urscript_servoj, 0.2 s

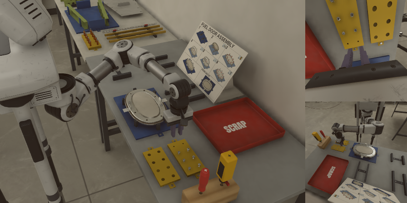R joints -31 104 85 112 75 89 10, 645 -201 938, 0 0 -100, -100 2 0, 22. Torso joints 587. Base. Camera 191 -951 1788, 33 71 -62, 91 -41 1
servoj([-0.5412, 1.8154, 1.4856, 1.9532, 1.3158, 1.5585, 0.1678])
rq_move(205)
set_torso([0.587])
set_base([0.000, 0.000, 0.0000])

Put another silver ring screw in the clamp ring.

servoj([-0.4426, 1.8098, 1.5171, 1.9211, 1.3318, 1.5365, 0.1082])
set_base([0.000, 0.000, 0.0001])
